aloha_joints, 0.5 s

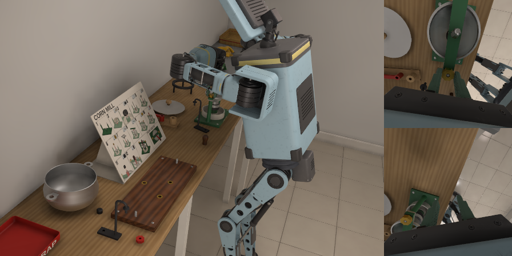R joints 99 92 -81 137 90 -89 94, 299 -392 180, 0 0 -100, -76 -65 0, 42. L joints 109 -4 -93 95 -89 86 -166, 348 -112 167, -1 0 -100, -100 -7 1, 28. Torso joints 469. Base. Camera -445 1727 1020, 38 -80 -47, -87 -48 10
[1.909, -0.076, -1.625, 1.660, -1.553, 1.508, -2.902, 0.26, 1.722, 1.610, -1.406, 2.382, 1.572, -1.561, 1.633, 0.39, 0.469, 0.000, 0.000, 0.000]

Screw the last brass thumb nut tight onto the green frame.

[1.925, -0.076, -1.637, 1.663, -1.541, 1.490, -2.222, 0.36, 1.723, 1.610, -1.405, 2.384, 1.573, -1.563, 1.634, 0.39, 0.468, 0.000, 0.000, 0.000]
